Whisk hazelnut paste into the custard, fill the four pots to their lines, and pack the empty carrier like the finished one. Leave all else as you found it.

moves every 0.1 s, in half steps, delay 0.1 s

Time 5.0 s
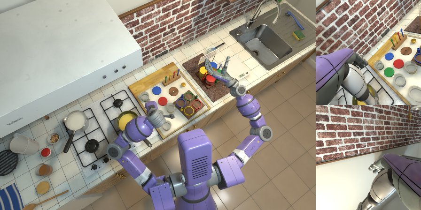C567 R596727417491434574403524509096t515488623i521606624m504606625r487607622e660778319 L502760347500600500527500404096t515512623i521394624m504394625r487393622e453756296

R581536557440536570500
R573552543442534566500
R563566530441532563500
R551574516444530557500
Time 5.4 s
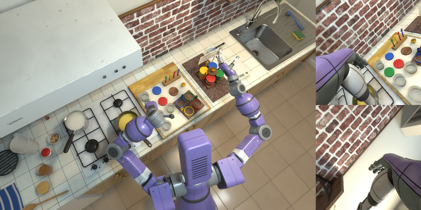C567 R616737430536480591407481532096t515488623i521606624m504606625r487607622e659777321 L502760347500600500527500404096t515512623i521394624m504394625r487393622e453756296

R540578502444530552500
R530578490447530546500
R522578480447528543500
R515574473452526537500
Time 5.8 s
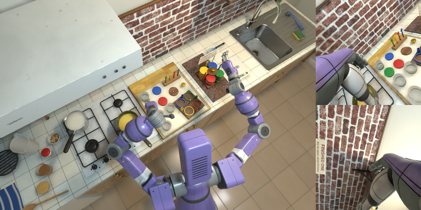C567 R626755431552533579428467562096t515488623i521606624m504606625r487607622e657776323 L502760347500600500527500404096t515512623i521394624m504394625r487393622e453756296

R511566466455524532500
R511556463458524526500
R518540462462522522500
R528528463469520517500e503486497
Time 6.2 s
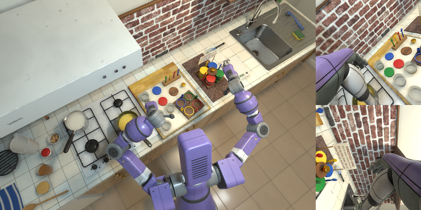C567 R629771423552568552449476583096t515488623i521606624m504606625r487607622e655776325 L502760347500600500527500404096t515512623i521394624m504394625r487393622e453756296

R535518464475520514500
R534510468479518510500
R527504476483512509500
R520502483489510506500
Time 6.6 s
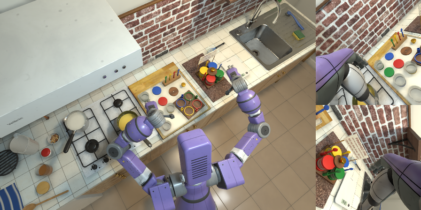C567 R635776415549581530463488592096t515488623i521606624m504606625r487607622e656774324 L502760347500600500527500404096t515512623i521394624m504394625r487393622e454756296

R513502490494506503500
R504500496497502500500
hold
hold
